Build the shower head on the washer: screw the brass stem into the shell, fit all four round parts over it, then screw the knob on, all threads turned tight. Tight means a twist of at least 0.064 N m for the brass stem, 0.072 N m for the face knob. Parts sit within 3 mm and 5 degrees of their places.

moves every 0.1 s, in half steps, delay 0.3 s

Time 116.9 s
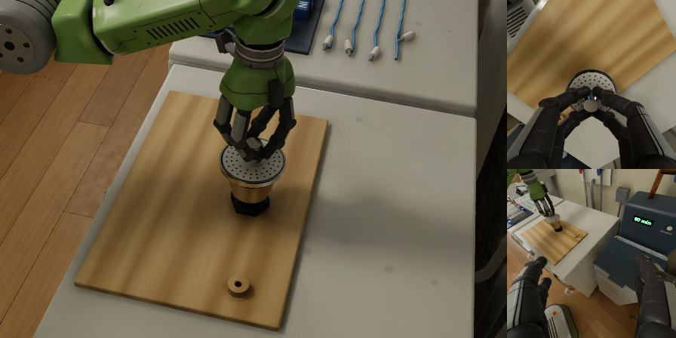C545 R447636326567561541545510411126t518426647i518574647m482574647r482426647e355645336 L512671431500600499594500535001t519508646i518491646m482493646r482509646e438631439

L496498501500620500500
L496498501500620500500
L497498500500596500500t499502500i500499500m500497500r500502500
L497498500500552500500t499505501i500496501m500494501r500505501
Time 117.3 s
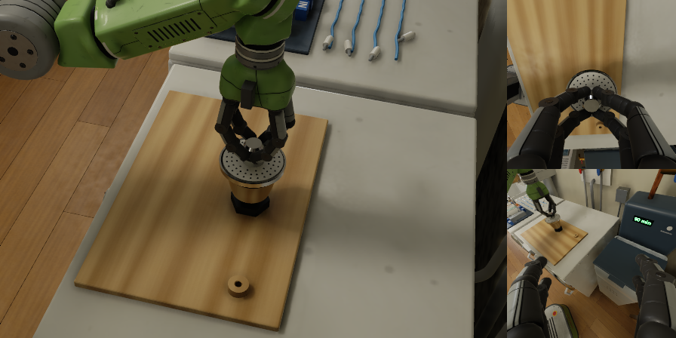C545 R447636326567561541545510411126t518426647i518574647m482574647r482426647e355645336 L512671431500600500587500451001t519508646i518491646m482493646r482509646e439633439

Lt500508501i500492501m500490501r500508501e503514497
Lt500508501i500492501m500490501r500508501
L497496500499500498500t500506500i500494500
hold
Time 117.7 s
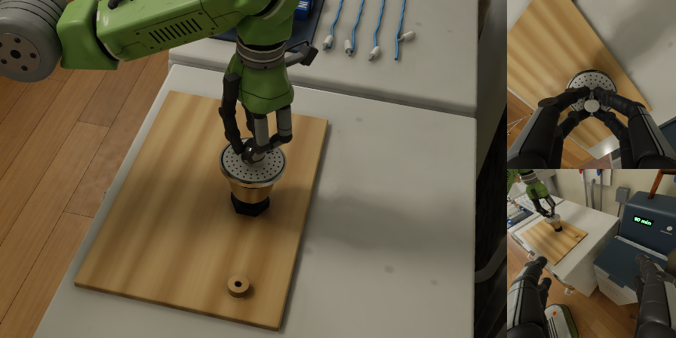C545 R447636326567561541545510411126t518426647i518574647m482574647r482426647e355645336 L512671431500600500557500418006t518511647i518489646m482490646r482512646e439633439

hold
L494498499500452500500
L494498499500402500500
L496498501500380500500
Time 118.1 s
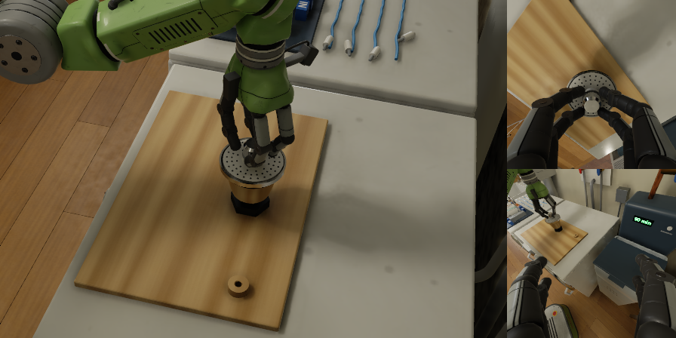C545 R447636326567561541545510411126t518426647i518574647m482574647r482426647e355645336 L512671431500600499556499417020t518518647i518482647m482482647r482518647e439634439

L497498500500380500500
L497496500500378500500
L496498498500378500500
L496496498500380500500
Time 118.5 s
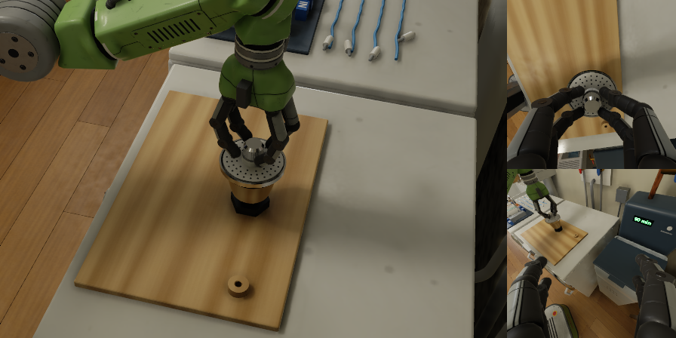C545 R447636326567561541545510411126t518426647i518574647m482574647r482426647e355645336 L512671432501600499598499479021t518518647i518482647m482482647r482518647e438633439

L496498498500380500500e499490496
L497498500500378500500
L497498500500378500500
L497496500500378500500
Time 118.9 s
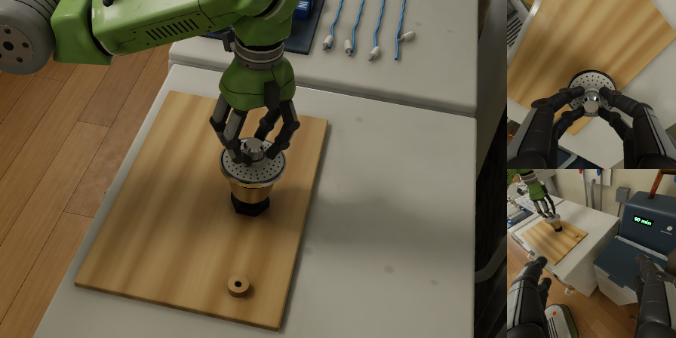C545 R447636326567561541545510411126t518426647i518574647m482574647r482426647e355645336 L512671431501600500578499562021t518519647i518482647m482482647r482518647e437630439

L497498500500380500500
L497498500499380498500e500488500
L497496500499378498500
L497498500500380500500
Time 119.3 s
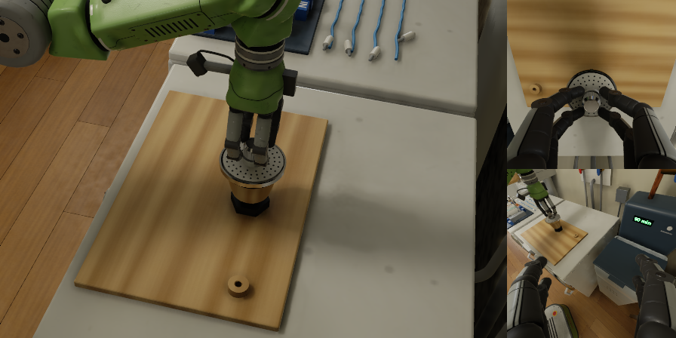C545 R447636326567561541545510411126t518426647i518574647m482574647r482426647e355645336 L512671431500600500513500599021t518519647i518482647m482482647r482518647e437627439

L496498501500380500500
L497498500499380498500
L497498500499378498500e502486499
L496498501500378500500
